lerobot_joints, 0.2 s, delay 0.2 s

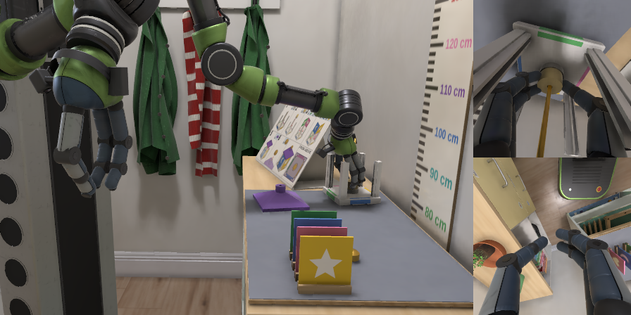R joints 4 -29 138 -40 -99 -109, 271 -303 256, 0 0 -100, -9 100 0, 12, tips 0 -15 146, 12 14 146, -12 14 146. L joints 27 11 68 -41 -75 -62, 483 503 65, 26 14 -96, -62 78 -5, 27, tips 0 20 144, 12 -24 146, -12 -22 146. Torso joints 769. Base. Camera 603 -675 395, -37 90 -23, 93 38 1
{"right_j1.pos": 3.7, "right_j2.pos": -29.5, "right_j3.pos": 138.2, "right_j4.pos": -40.2, "right_j5.pos": -99.0, "right_j6.pos": -108.7, "right_grip.pos": 10, "right_thumb_x.pos": 0.0, "right_thumb_y.pos": -15.4, "right_thumb_z.pos": 145.5, "right_index_x.pos": 11.5, "right_index_y.pos": 14.0, "right_index_z.pos": 146.3, "right_middle_x.pos": -11.5, "right_middle_y.pos": 14.0, "right_middle_z.pos": 146.3, "left_j1.pos": 26.7, "left_j2.pos": 10.6, "left_j3.pos": 67.7, "left_j4.pos": -41.0, "left_j5.pos": -75.3, "left_j6.pos": -62.0, "left_grip.pos": 21, "left_thumb_x.pos": 0.0, "left_thumb_y.pos": 20.5, "left_thumb_z.pos": 143.7, "left_index_x.pos": 11.5, "left_index_y.pos": -24.2, "left_index_z.pos": 146.2, "left_middle_x.pos": -11.5, "left_middle_y.pos": -22.3, "left_middle_z.pos": 146.0, "t1.pos": 768.7, "forward.pos": 0.0, "left.pos": 0.0, "turn_left.pos": 0.0}

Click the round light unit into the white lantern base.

{"right_j1.pos": 3.7, "right_j2.pos": -29.5, "right_j3.pos": 138.1, "right_j4.pos": -40.2, "right_j5.pos": -99.0, "right_j6.pos": -108.6, "right_grip.pos": 10, "right_thumb_x.pos": 0.0, "right_thumb_y.pos": -15.7, "right_thumb_z.pos": 145.6, "right_index_x.pos": 11.5, "right_index_y.pos": 13.8, "right_index_z.pos": 146.5, "right_middle_x.pos": -11.5, "right_middle_y.pos": 13.8, "right_middle_z.pos": 146.5, "left_j1.pos": 26.7, "left_j2.pos": 10.6, "left_j3.pos": 67.7, "left_j4.pos": -41.0, "left_j5.pos": -75.3, "left_j6.pos": -61.9, "left_grip.pos": 28, "left_thumb_x.pos": 0.0, "left_thumb_y.pos": 25.1, "left_thumb_z.pos": 144.2, "left_index_x.pos": 11.5, "left_index_y.pos": -28.9, "left_index_z.pos": 146.6, "left_middle_x.pos": -11.5, "left_middle_y.pos": -27.1, "left_middle_z.pos": 146.4, "t1.pos": 768.8, "forward.pos": 0.0, "left.pos": 0.0, "turn_left.pos": 0.0}
